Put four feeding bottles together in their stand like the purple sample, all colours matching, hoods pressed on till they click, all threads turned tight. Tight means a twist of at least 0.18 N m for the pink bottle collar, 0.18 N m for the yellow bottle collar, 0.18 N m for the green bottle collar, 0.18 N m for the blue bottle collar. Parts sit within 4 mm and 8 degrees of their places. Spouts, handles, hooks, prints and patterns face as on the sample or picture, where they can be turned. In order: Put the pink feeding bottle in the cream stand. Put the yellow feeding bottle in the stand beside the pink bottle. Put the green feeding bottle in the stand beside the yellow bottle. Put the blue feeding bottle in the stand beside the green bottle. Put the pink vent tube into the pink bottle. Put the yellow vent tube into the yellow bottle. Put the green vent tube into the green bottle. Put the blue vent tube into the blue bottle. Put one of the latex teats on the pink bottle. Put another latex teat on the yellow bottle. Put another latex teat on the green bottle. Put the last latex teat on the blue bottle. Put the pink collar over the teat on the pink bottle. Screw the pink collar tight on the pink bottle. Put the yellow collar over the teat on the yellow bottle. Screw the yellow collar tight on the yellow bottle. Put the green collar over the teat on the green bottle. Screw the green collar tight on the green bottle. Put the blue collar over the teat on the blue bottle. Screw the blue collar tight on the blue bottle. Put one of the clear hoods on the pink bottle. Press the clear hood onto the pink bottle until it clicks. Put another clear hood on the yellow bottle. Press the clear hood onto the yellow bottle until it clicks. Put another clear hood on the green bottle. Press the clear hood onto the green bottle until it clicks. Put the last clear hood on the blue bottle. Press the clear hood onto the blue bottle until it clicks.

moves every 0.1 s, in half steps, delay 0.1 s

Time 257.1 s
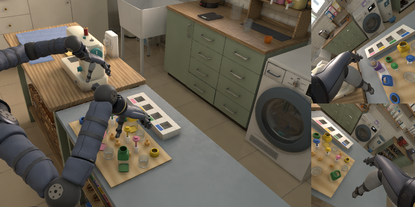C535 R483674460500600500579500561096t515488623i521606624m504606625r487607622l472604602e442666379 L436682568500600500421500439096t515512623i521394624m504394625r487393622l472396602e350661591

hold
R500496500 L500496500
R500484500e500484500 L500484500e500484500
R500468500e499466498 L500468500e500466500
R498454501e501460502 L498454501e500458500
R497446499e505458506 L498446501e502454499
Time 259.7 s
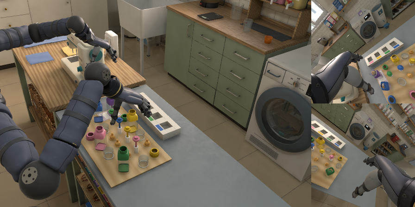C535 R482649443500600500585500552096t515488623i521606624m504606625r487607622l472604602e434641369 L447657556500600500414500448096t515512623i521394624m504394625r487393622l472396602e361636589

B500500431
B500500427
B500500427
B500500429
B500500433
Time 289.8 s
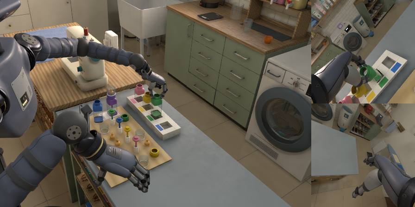C535 R482649377500600500600500506096t515488623i521606624m504606625r487607622l472604602e403641333 L509701559500600500403500476027t515477625i524436626m506435625r489458556l478458551e413653590

L504508498500492500500
L502512499
L500514500
L498516501
L498520501
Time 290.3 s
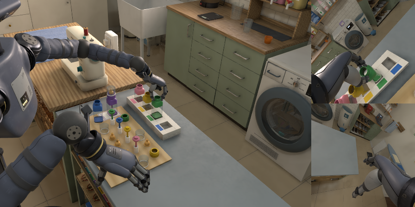C535 R482649377500600500600500506096t515488623i521606624m504606625r487607622l472604602e403641333 L510704559500600499404500470027t515477625i524436626m506435625r489458556l478458551e414654589

L500524500
L500524500
L500522500
L500512500
hold
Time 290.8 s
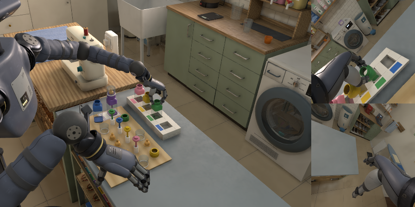C535 R482649377500600500600500506096t515488623i521606624m504606625r487607622l472604602e403641333 L510711559500600500404500471027t515477625i524436626m506435625r489458556l478458551e414657588

hold
L500500500500498500500t501488497i499506498m500504498
Lt500496499i500502499m500502499
L500500500500498500500t500501500i500499500m500499500
L500498500500496500500t500502500i500498500m500498500
Lt500503500i500497500m500497500
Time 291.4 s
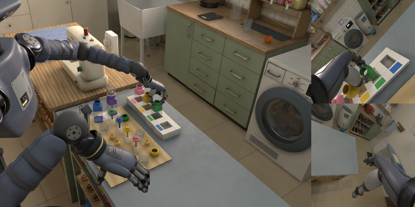C535 R482649377500600500600500506096t515488623i521606624m504606625r487607622l472604602e403641333 L510711559500600499405500469029t514478624i524435626m506434625r489458556l478458551e414657588

L500496500500498500500t500501500i500499500m500499500
L500484500500500500500t500505500i500494500m500494500r500500501l500500501
L496466500500504500500t501508500i500487500m500489500r500500503l501502503
L483442501500518500500t501506500r500501503l501502506
L464428499500534500500t501503500i500493500r500502507l500501503
